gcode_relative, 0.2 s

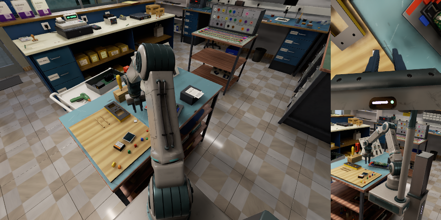R 549 -219 85, 0 -1 -100, -39 -92 1, 29. Base. Camera -18 94 703, 51 -49 -70, -69 -72 0

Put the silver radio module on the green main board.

G91 G1 X-0.4 Y22.5 Z-9.4 A-0.2 B-0.1 C-5.7 S29.0
